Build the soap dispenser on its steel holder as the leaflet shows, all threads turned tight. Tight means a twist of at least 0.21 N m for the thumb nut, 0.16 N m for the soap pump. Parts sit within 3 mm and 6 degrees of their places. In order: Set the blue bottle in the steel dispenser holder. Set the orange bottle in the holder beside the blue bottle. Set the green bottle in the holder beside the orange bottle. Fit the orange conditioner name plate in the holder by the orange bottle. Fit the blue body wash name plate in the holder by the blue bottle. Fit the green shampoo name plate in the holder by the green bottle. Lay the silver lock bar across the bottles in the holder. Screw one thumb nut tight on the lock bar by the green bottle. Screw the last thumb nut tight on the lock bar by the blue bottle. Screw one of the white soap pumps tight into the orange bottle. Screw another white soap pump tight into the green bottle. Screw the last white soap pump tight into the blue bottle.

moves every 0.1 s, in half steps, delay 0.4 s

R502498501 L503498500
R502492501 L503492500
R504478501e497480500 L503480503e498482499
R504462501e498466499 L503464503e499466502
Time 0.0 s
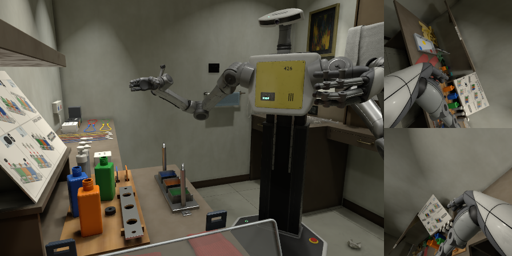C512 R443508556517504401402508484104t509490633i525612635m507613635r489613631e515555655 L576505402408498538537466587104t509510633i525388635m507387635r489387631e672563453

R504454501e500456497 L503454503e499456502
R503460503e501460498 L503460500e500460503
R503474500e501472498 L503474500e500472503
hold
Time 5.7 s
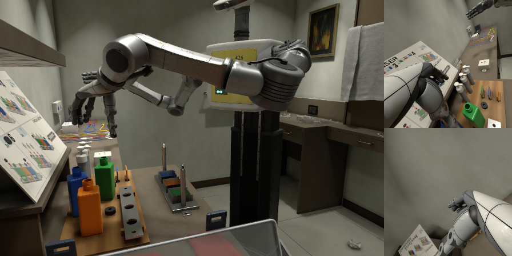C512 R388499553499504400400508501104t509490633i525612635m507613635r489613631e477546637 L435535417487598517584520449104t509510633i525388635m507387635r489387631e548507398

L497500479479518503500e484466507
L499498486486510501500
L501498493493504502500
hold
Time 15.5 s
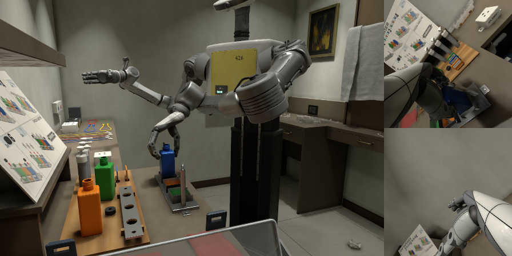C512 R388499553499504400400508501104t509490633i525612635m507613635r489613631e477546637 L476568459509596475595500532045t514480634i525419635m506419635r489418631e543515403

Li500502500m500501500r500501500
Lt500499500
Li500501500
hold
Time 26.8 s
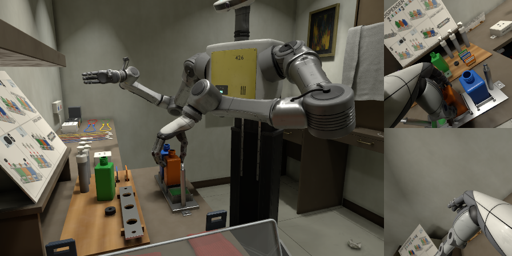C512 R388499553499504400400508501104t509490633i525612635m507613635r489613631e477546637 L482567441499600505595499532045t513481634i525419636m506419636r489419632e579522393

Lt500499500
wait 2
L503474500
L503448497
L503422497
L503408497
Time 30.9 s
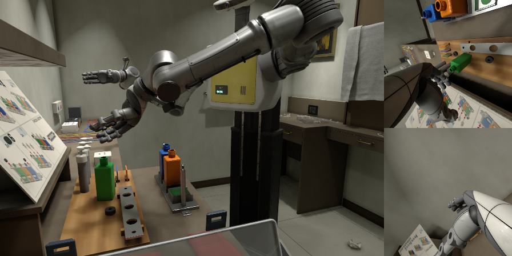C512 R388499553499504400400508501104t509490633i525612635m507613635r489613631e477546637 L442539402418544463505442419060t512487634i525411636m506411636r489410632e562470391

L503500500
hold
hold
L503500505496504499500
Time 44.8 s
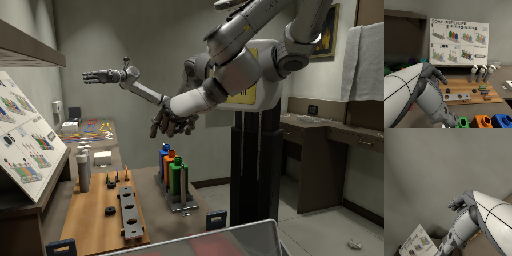C512 R389499553499504400400508501104t509490633i525612635m507613635r489613631e477546637 L483536409468579552585499553051t511495634i517402635m506453580r489456572e579435400

L444520560498460499500t500501500i500501500m501500500r500500499
L448524563498460499500t500501500i500501500r500500501
L455528564497460497500t500503500i500496500m500500501r500500501
L462530565497460497500
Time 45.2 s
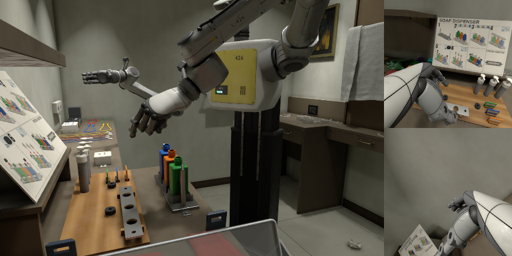C512 R388499552499504400400508501104t509490633i525612635m507613635r489613631e477546637 L467538418457581539566499575043t512490634i517408636m506453580r489456572e570445397

L469532565497460497500
L475536568497460497500e387542564
L479538569498460496500e393542572
L484540570500460497500e401546579
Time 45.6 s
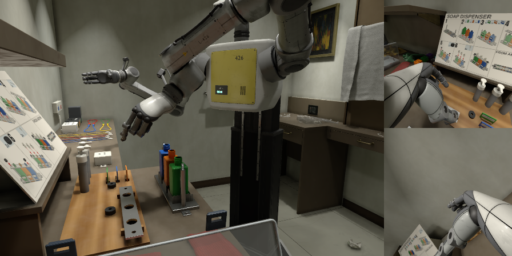C512 R388499553499504400400508501104t509490633i525612635m507613635r489613631e477546637 L454544431449583523539499592040t512489634i517411635m507453580r489456571e544455402

L492542569500460497500e412554578
L502544569500460497500
L509550567501460496500
L510554560499460494500
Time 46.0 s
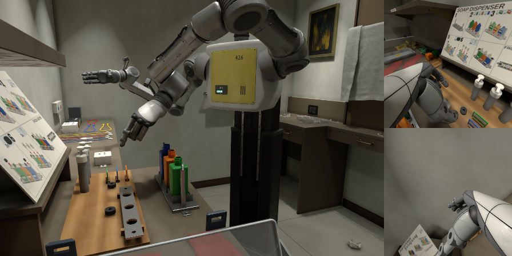C512 R388499552499504400400508501104t509490633i525612635m507613635r489613631e477546637 L449551443447584508515500599040t512488634i516410635m507453580r489456571e528462412

L503552547500464497500
L491546526500470497500
L489532507501480498500
L496514499
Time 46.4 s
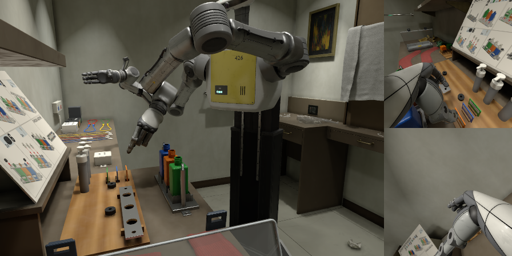C512 R388499553499504400400508501104t509490633i525612635m507613635r489613631e477546637 L449562458449586492483499598040t512488634i516410635m507453580r489456571e509477431

L501502498500498500500
hold
hold
L491520495
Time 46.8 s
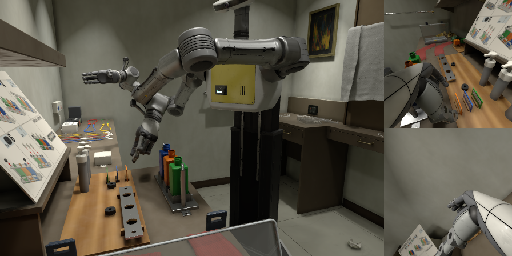C512 R388499553499504400400508501104t509490633i525612635m507613635r489613631e477546637 L447570462453587482465500594040t512488634i516410635m507453580r489456571e505485438

L479542491
L476550488
L479542491500502503500e501546506
L488524495e502538504
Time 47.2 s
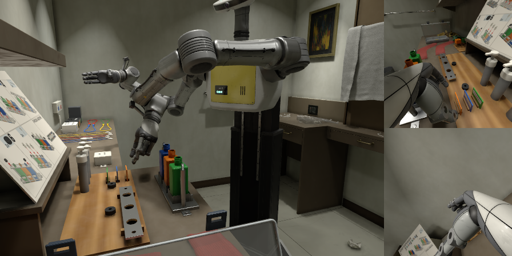C512 R389499553499504400400508501104t509490633i525612635m507613635r489613631e477546637 L447571462454587482464500593040t512488634i516410635m507453580r489456571e504486439

hold
hold
hold
Lt500499500i500502500
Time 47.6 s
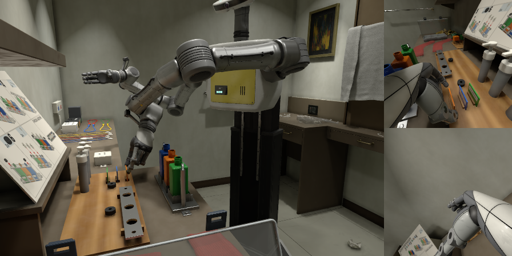C512 R388499553499504400400508501104t509490633i525612635m507613635r489613631e477546637 L442581460453587482464500593040t512488634i516410635m507453580r489456571e504495440

Lt501495500i500506500
Lt501492500i499509500
Lt502491500i500505500
Lt501493500i500505500
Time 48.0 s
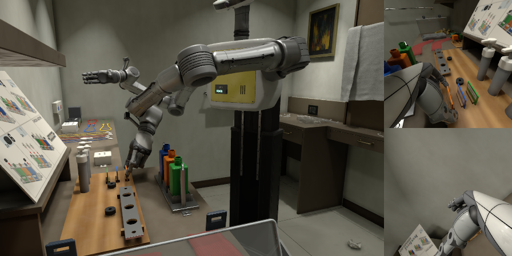C512 R389499553499504400400508501104t509490633i525612635m507613635r489613631e477545637 L441581460453586482464500593040t512488634i516410635m507453580r489456571e504495440

Lt499503500i500502500
Lt499500499i501508499m500500498r500500498
Lt499496499i501509499m500500496r500500497
Lt500493499i501507499r500500497
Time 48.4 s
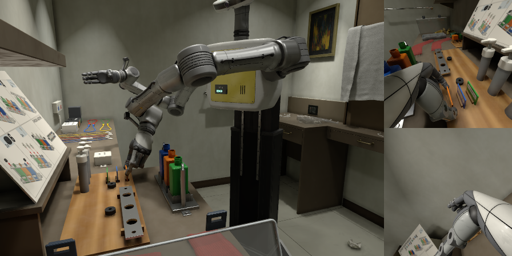C512 R388499553499504400400508501104t509490633i525612635m507613635r489613631e477545637 L441581460453586482465500593030t513481634i516417635m507453580r489456571e504495440

Lt500490499i500507499m500500497r500500497
Lt500490499m500500497r500500497
Lt501490499m500500497r500500497
Lt501491499i501508499m500500497r500500497
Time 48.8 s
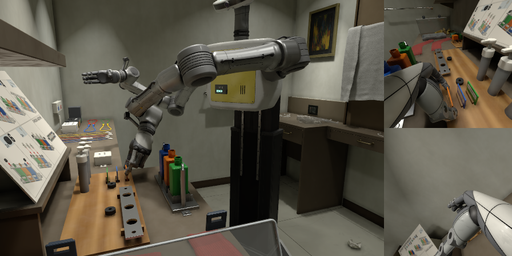C512 R388499553499504400400508501104t509490633i525612635m507613635r489613631e477545637 L441581460453586482464500593030t513483634i517421635m507453578r489456570e504495440

L503494500t500491499m500500497r500499497
L503478500
L506456499t501491499m500500497r500499497
L514430496497500500500
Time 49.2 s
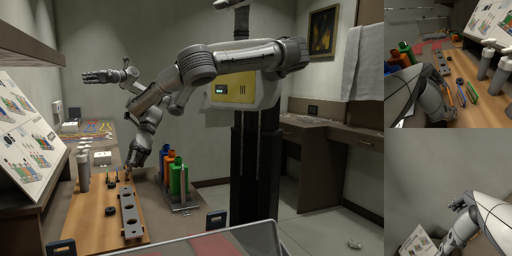C512 R388499553499504400400508501104t509490633i525612635m507613635r489613631e477545637 L441581460453586482464500593029t513482634i516420635m507453573r489456565e504495440

L526414491496498499500
L543408486494498498500t501491499m500499498r500498499
L558414481494500498500
L570422475494500498500e527426465
